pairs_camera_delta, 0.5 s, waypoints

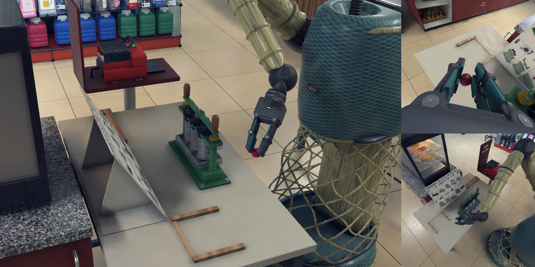R 164 40 1466, -37 90 -21, -88 -27 39, 25. Base. Camera 969, 4 -86 -51

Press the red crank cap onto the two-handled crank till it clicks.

position x=-85 y=-152 z=+18 rotation rx=+0.0 ry=+7.1 rz=+4.4 grip=-13 | base forward=+0 left=+0 turn_left=+0.0
